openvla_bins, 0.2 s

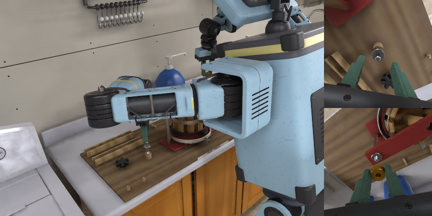R 209 -164 1231, 3 84 54, -94 22 -28, 26. L -65 111 1099, 7 90 42, -12 43 -89, 48. Base. Camera 679, -8 -91 -42

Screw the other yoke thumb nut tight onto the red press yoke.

130 138 134 127 129 130 0 128 128 128 128 128 128 110 128 128 128
